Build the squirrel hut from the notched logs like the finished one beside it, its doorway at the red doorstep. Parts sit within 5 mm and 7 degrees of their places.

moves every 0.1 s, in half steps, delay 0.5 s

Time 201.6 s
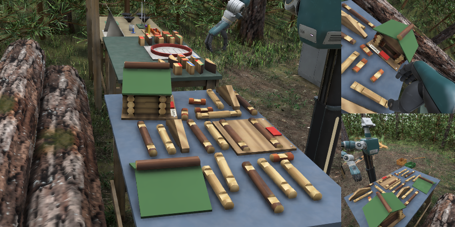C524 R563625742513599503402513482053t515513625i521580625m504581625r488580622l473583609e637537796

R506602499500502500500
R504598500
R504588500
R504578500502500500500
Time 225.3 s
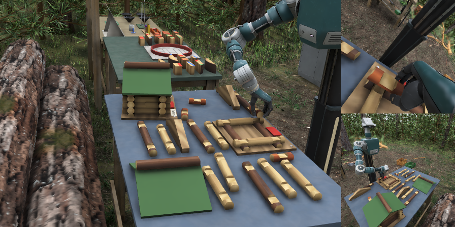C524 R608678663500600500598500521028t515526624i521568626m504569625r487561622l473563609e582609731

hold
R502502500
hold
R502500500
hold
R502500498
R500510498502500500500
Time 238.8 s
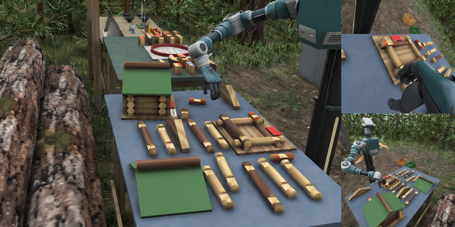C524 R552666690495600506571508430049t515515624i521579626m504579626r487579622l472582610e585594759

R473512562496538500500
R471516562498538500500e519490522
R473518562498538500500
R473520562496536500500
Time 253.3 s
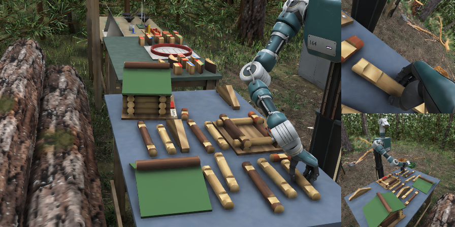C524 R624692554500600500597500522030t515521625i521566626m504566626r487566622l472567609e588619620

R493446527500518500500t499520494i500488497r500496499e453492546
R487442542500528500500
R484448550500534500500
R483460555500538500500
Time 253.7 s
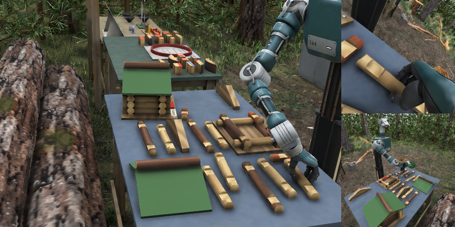C524 R624692554500600500597500522028t517527624i521570625m504570625r487568622l472568609e588619620

R483470555500538500500
R483474555500538500500
R484478552500538500500t498521494m501495498
R484482552502538500500
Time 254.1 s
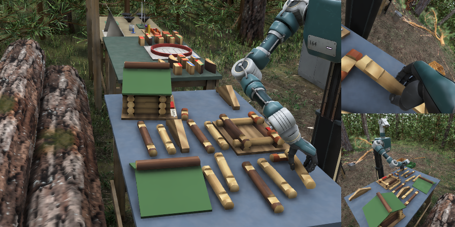C524 R623682559500600500599500510028t516526624i521569625m504568625r487567621l472565609e579618629

R482484553502538500500
R482488553500538500500
R482488553500538500500
R485490554500538500500
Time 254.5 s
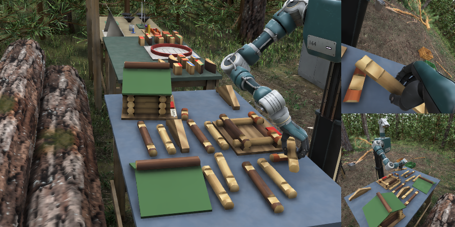C524 R618674570499600499598500483028t516526624i521569625m504568625r487567621l472565609e572618648

R484492552500538500500
R484494552500538500500
R482496551500538500500
R482498553500536500500
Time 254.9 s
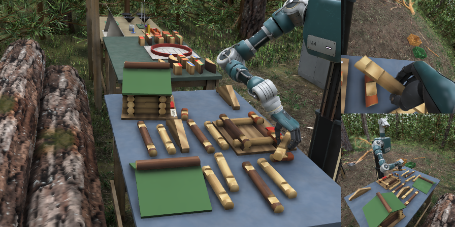C524 R614671582499600500590501456028t515526624i521568625m504568625r487567622l472565609e570617667

R482500553500536500500
R484502552500538500500
R484504550500538500500
R484506550502536500500
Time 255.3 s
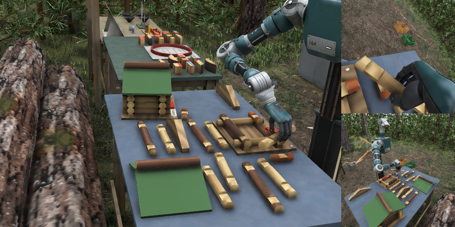C524 R610669593499600500574500433028t515526624i521568625m504568625r487567622l472565609e572614686

R485510544502532502500
R487514538500528502500
R492520529500522500500t498521494m500494498r501497499
R495524523500516500500
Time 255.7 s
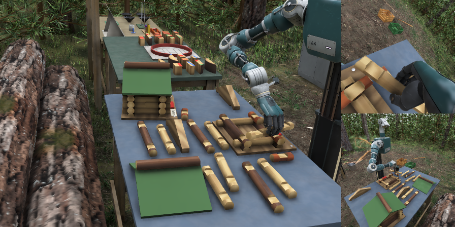C524 R606669605500600500553500415028t515526624i521568625m504568625r487567622l472565609e577609703

R498518512500510500500
hold
hold
hold
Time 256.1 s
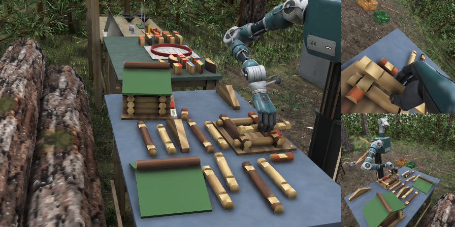C524 R602671615499600500531501405028t515526624i521568625m504568625r487567622l472565609e583603715

hold
R502510498500494502500
R501522496500490502500
R500526496
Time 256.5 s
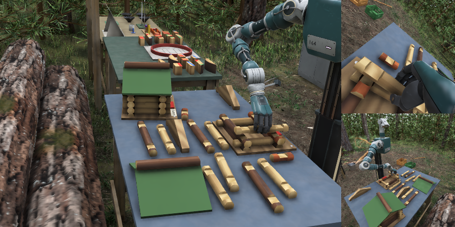C524 R601675618500600500523500403028t514526624i521568625m504568625r488568622l472565609e585602718

R502522498
R502518500
R504512500500500502500
R502508500
R502506500t499516496i500492498m500495498r500497500
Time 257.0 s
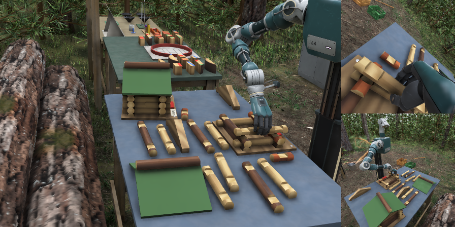C524 R601677618499600500527501404028t514526624i521568625m504568625r488568622l472565609e585603716

Rt500505499i500497500m500498500r500499500
R504498498t500499500i500501500m500501500r500501500l500501500
Rt500499500i500501500l500502500
Rt500499500i500502500m500502500r500502500l500503500
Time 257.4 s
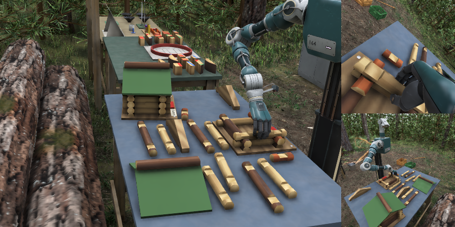C524 R600681617498600500527501404028t514526624i521568625m504568625r488568622l472565609e585604716

Rt500498500i500503500m500503500r500503500l500503500
Rt500494500i500506500m500506500r500506500l500507500
Rt500492500i500508500m500508500r500508500l500513500
Ri500505500
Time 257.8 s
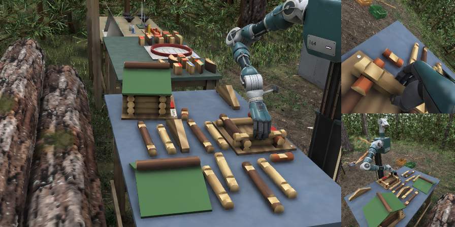C524 R600682618498600500527501404030t515524625i521569625m504569625r487569622l472566609e585605715

Ri500503500
Rt500501500i500499500m500499500r500499500l501500500
R502486500
R502462500
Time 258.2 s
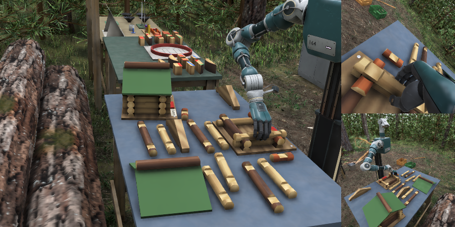C524 R600682617498600500527501404036t515521625i521573625m504572625r487572622l472570609e585605715

R486444500500508500500l500499500
R462436501504520501500
R442444501506528501500
R428458501506534501500
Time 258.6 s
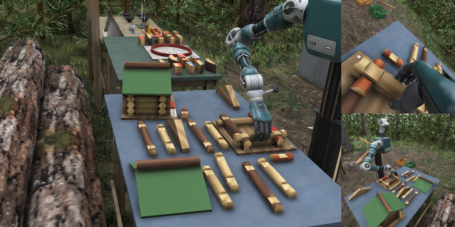C524 R600682617498600500527501404048t515515625i521578625m504578625r487578622l472581609e585605715

R421470500508538499500
R419476500508538499500
R419482500508538499500e487488496
R419486500508538501500e487492492
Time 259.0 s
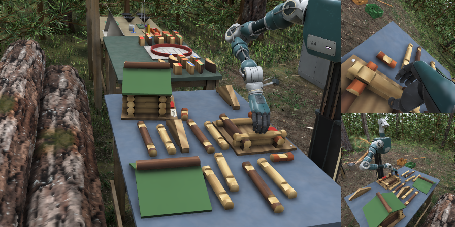C524 R596672618498600501521502402045t515517625i521577625m504577625r488577622l473579609e584600718

R419490500508538501500e487498490
R419494500508538499500
R417494500506540497500
R419496500506538497500
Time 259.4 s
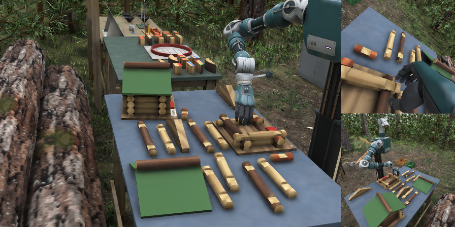C524 R580664618500600507495507400045t515517625i521577625m504577625r488577622l473579609e582596718

R419498500508538497500
R419500500508538497500
R419500500506538497500
R420504502506538497500
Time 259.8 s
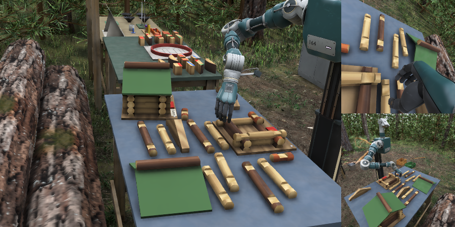C524 R562662619503599512467512406045t515517625i521577625m504577625r488577622l473579609e579596716

R418506502506538497500
R418508502506538497500
R420512502505538495500
R420514502503538496500
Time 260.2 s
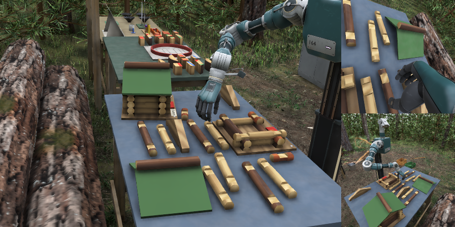C524 R545662619510598515443518420045t515517625i521577625m504577625r487577622l473579609e576599710

R420520502503538496500
R420526502503538496500
R428536501503534496500
R438546502501528496500
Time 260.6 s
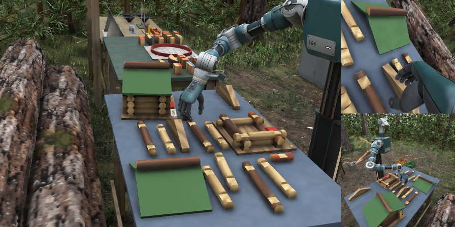C524 R527663620517597515423523440045t515517625i521577625m504577625r487577622l473579609e572603702

R460552501502520498500
R482550502
R498536500
hold
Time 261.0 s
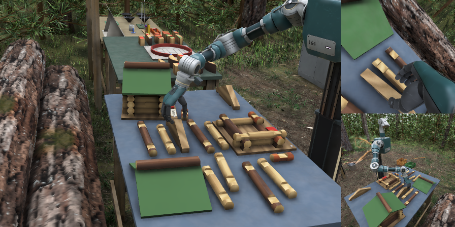C524 R510668620526596511411528464045t515517625i521577625m504577625r487577622l473579609e568606691

R504502500
hold
hold
R504510498
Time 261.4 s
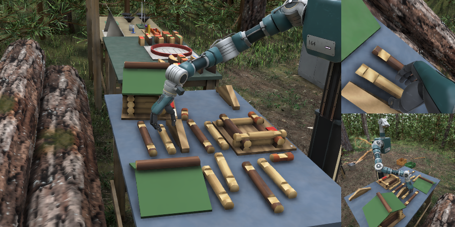C524 R500678620531595508408532478045t515517625i521577625m504577625r487577622l473579609e566609681

R504528500
R504538500
R502536500e500504486
R502528500
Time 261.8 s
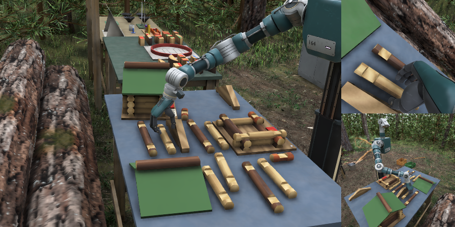C524 R500680621530595508407531478045t515517625i521577625m504577625r487577622l473579609e567610680

R502520500t500501500m500499500r500499500l500499500
R504514500t500507500i500494500m500493500r500493500l500494500
R504508500t500512500i500488500m500488500r500488500l500488500
Rt500512500i500488500m500488500r500487500l500488500
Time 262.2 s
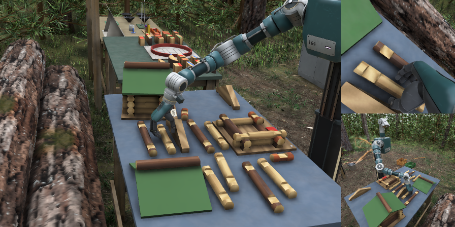C524 R501686621530595508407531478045t515517625i521577625m504577625r487577622l473579609e567612678

Rt500505500i500494500m500499500r500495500l500495500
R504500500500502500500t501509497i500500499m500500499r500498499
Rt502519494i500497498m500499498r500501499l500501500
Rt502523493i500493497m500496498r500498499
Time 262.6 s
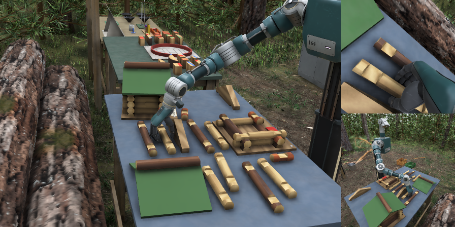C524 R501691621530595508407531478038t515520625i521574625m504573626r487573622l472575609e567612676

R502498500t501520494i500491498r501496499
Rt501521494i500488497m500492498l500498500
R502484500
R504460500r500496499
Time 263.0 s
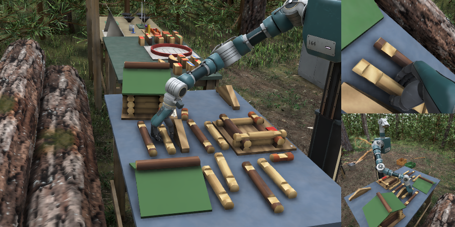C524 R501691621530595508407531479031t515523625i521569626m504569626r487567622l472567609e568612676

R502430500
R504410500
R508398501500496500500
R515396504500492500500
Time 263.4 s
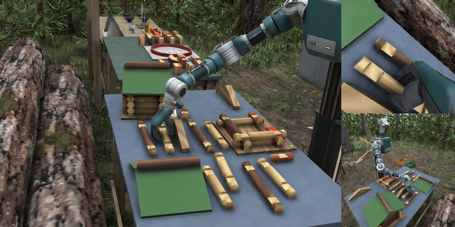C524 R501691621530595508407531479029t516526624i521569625m504569625r488568622l472567609e568613676

R534414514500484500500
R560446527500472500500
R575474535500464498500t499521494
R577484537500462498500e523472572
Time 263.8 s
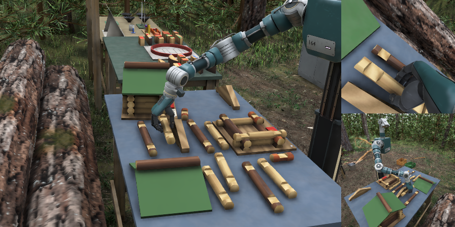C524 R501676621530595508407531478028t516525624i521569625m504568625r487567622l472566609e566609681

R577490535500462500500e525468569
R579492534500462500500
R579496534500462498500
R577496535500462498500
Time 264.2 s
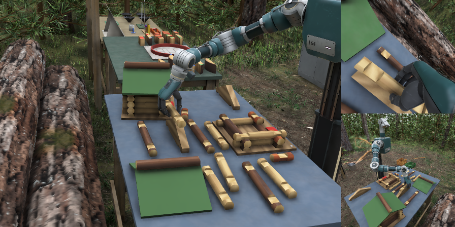C524 R509661625527595512411530465028t516525624i521569625m504568625r487567622l472566609e567603693

R577498537500462498500
R579500536500462500500
R579502536502462500500
R579502536502462498500
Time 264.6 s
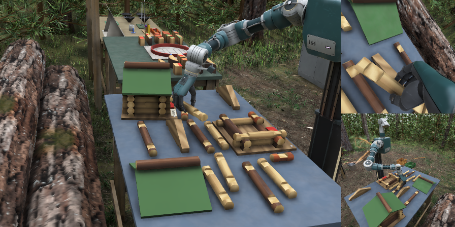C524 R525659633523595519425530442028t516525624i521569625m504568625r487567622l472566609e572597708

R577504535500464498500
R577506535500464500500
R577508537500462500500
R577508537500462500500t498521494m501493498
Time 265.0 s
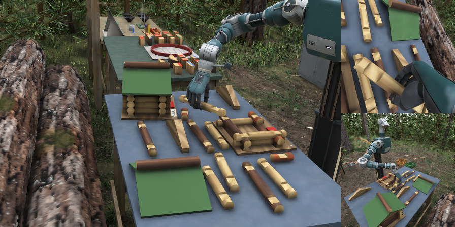C524 R541659641516595525444530423028t516525624i521569625m504568625r487567622l472566609e578589719

R577510537500462500500
R579514536500462500500
R577518537500464498500
R577520537502464498500
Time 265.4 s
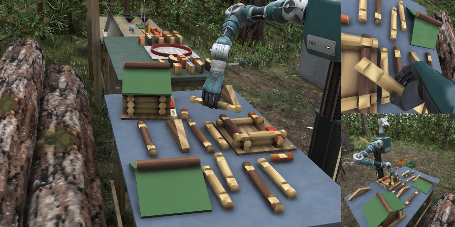C524 R556660649509595530467531411028t516525624i521569625m504568625r487567622l472566609e583578728

R571524535502466500500
R564528530500470500500
R551534524500476500500
R536538516500482500500
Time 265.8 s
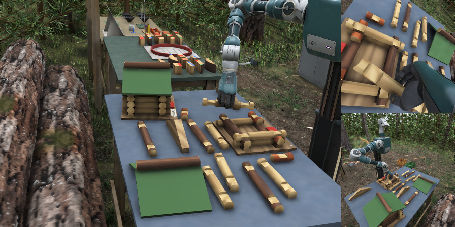C524 R572663657500595531493531405029t515525624i521568625m504569626r487568622l472566609e586568732

R521530507500490500500
R510514503
hold
hold
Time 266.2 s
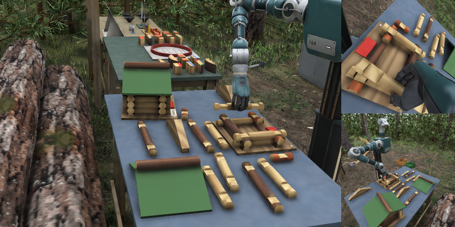C524 R585669664493595530516531406029t515525624i521568625m504569626r487568622l472566609e588563733

hold
hold
hold
R501500496
